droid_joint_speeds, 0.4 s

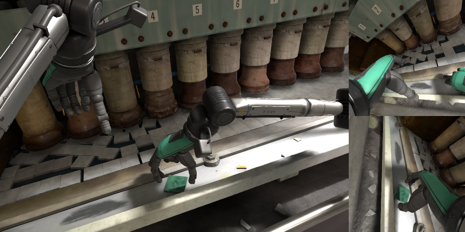R joints 66 34 -64 106 -129 71 -153, 516 -18 30, 1 -1 -100, 81 59 0, 65, tips 15 7 124, 23 87 125, 6 87 125, -10 40 66, -22 39 60. L joints 91 30 -57 91 54 -97 48, 587 105 233, 0 0 -100, -100 0 0, 96, tips 15 12 123, 21 -106 124, 4 -106 125, -13 -107 122, -28 -104 102. Torso joints 259. Camera 189 205 429, 70 -52 -50, -64 -76 -10

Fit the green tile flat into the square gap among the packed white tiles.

[-0.02, 0.00, -0.01, -0.03, -0.01, -0.04, -0.02, 0.32, 0.000, 0.000, 0.000, 0.000, 0.000, 0.000, 0.000, 0.000, 0.000, 0.000, 0.000, 0.000, 0.000, 0.000, 0.000, 0.00, 0.00, 0.00, 0.00, 0.00, 0.00, 0.00, 0.00, 0.000, 0.000, 0.000, 0.000, 0.000, 0.000, 0.000, 0.000, 0.000, 0.000, 0.000, 0.000, 0.000, 0.000, 0.000, 0.000]
